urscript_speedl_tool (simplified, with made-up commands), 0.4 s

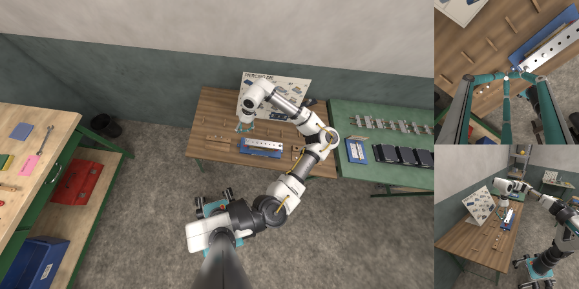R 144 780 408, -1 100 0, 20 0 -98, 9, tips 0 -12 199, 9 5 199, -9 5 200. Base. Camera 939, 0 93 37, 100 0 0

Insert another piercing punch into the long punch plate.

speedl(in_tool([0.182, 0.105, -0.017, 0.00, 0.01, 0.02]), a=5)
rq_move(255)
set_thumb([0.000, 0.000, 0.000])
set_index([0.000, 0.000, 0.000])
set_middle([0.000, 0.000, 0.000])
set_base([0.000, 0.000, 0.000])
